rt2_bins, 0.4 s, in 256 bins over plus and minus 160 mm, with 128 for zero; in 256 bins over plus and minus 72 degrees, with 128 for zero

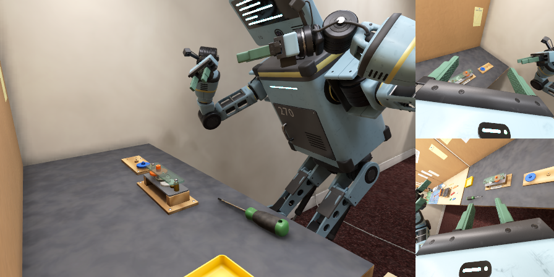R 496 -47 282, 45 74 -49, 55 -67 -50, 46. L 462 246 354, 78 -59 -21, -60 -80 4, 110. Base. Camera 780 842 322, -32 -91 -25, -94 34 -2

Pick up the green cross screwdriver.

0 135 143 128 133 153 114 148 128 128 128 128 128 128 0 128 128 128
